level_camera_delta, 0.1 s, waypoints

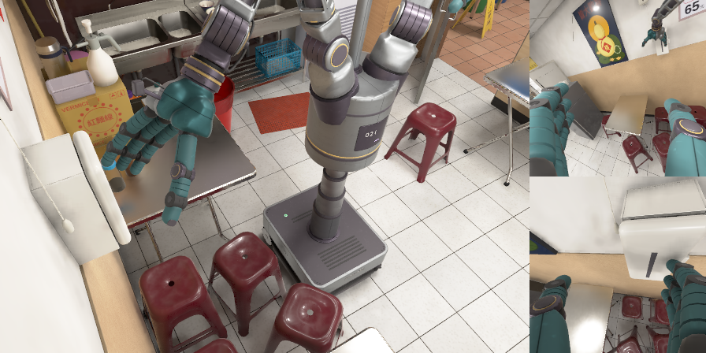R -242 633 548, -48 67 -56, -61 20 76, 202, tips 0 -119 232, 37 116 235, 0 117 235, -37 117 235. L 654 490 1096, -52 21 -83, -73 39 56, 202, tips 0 120 232, 37 -117 234, 0 -117 234, -37 -117 234. Camera 2305, 1 74 67, 100 -1 0

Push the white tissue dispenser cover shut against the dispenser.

R536482530500498501500t500500500i500502499m500500500r500500500 L498500499500500500500
